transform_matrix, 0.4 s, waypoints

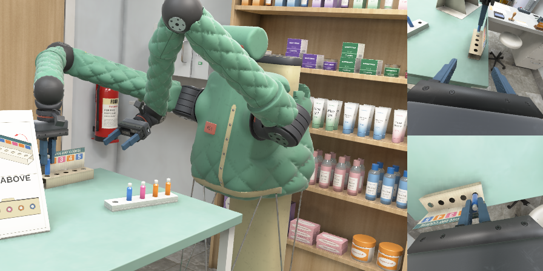R 766 -122 81, 0 1 -100, 99 13 0, 14. L 500 -156 100, 88 12 -46, 14 -99 -1, 80. Camera 1449 1197 467, -70 -69 -19, -71 70 8
right matrix: -0.135 0.991 0.001 0.766 0.991 0.135 0.005 -0.122 0.005 0.002 -1.000 0.081; gripper: 0.014
left matrix: 0.454 0.136 0.881 0.500 0.057 -0.991 0.124 -0.156 0.889 -0.006 -0.457 0.100; gripper: 0.080

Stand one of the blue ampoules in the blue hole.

right matrix: -0.131 0.991 -0.003 0.766 0.991 0.131 0.005 -0.122 0.005 -0.002 -1.000 0.074; gripper: 0.010
left matrix: 0.455 0.138 0.880 0.500 0.060 -0.990 0.125 -0.157 0.889 -0.004 -0.458 0.099
